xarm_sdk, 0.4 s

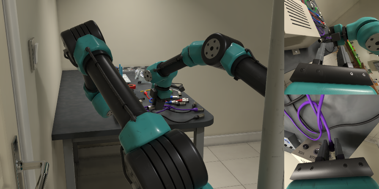R 869 -35 64, 32 10 -94, -92 -23 -33, 18. L 786 86 135, 62 -78 -10, -56 -52 64, 36. Camera -555 403 535, 93 -24 -27, -25 -97 -2
right.set_servo_cartesian([868.6, -35.2, 64.2, -160.5, 1.3, -75.6])
right.set_gripper_position(163)
left.set_servo_cartesian([785.5, 85.7, 135.2, 98.6, -49.7, 31.8])
left.set_gripper_position(328)

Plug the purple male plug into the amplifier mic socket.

right.set_servo_cartesian([879.3, -21.5, 57.6, -155.5, -0.1, -92.4])
right.set_gripper_position(0)
left.set_servo_cartesian([772.0, 130.6, 168.2, 98.6, -49.7, 31.8])
